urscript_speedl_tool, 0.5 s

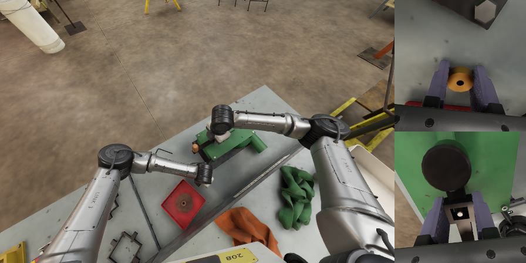R 85 567 236, 0 100 0, 55 0 -84, 32. L 27 741 75, 0 100 0, 75 0 -66, 30. Base. Camera 753, 0 90 43, 100 0 0

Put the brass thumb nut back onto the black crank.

speedl(in_tool([-0.004, -0.002, -0.001, 0.00, 0.00, 0.00]), a=5) # right
rq_move(255) # right
speedl(in_tool([0.000, 0.000, 0.000, 0.00, 0.00, 0.00]), a=5) # left
rq_move(254) # left
set_base([0.000, 0.000, 0.000])
